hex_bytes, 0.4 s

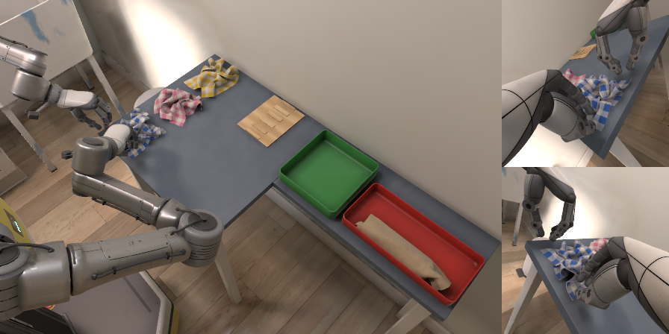R -446 913 705, -4 98 21, 20 -20 96, 9, tips 17 38 134, 25 63 135, 6 63 135, -11 64 131. L -543 913 806, 22 98 -4, -96 21 -17, 10, tips 16 -37 134, 25 -64 135, 6 -64 135, -11 -64 131. Base. Camera 968, -6 83 56, 100 7 0

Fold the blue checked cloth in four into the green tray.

7E37F87FA800800800E658008008008008008007FF80880D8008008008107EA804800800800E60800800800800800800800800800800800800800800800
